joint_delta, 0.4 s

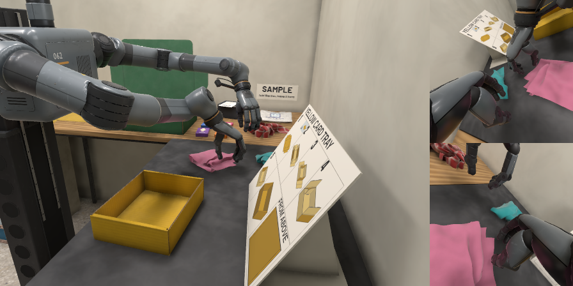R joints 70 24 -83 89 39 -65 76, 583 111 46, -5 -2 -100, 96 27 -5, 35, tips 17 21 124, 26 72 125, 6 72 125, -15 72 121. L joints 49 68 -47 91 100 -58 -34, 628 263 110, 0 0 -100, -53 85 0, 34, tips 17 -21 124, 26 -72 125, 6 -72 124, -15 -73 121. Torso joints 633. Base. Camera 680 -813 444, -14 92 -35, 99 16 1

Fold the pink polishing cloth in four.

R506494479465527595394499i500500500m500500500r500500500 L500500500499500500499501t500501500i500500500m500500500r500500499 B500500500
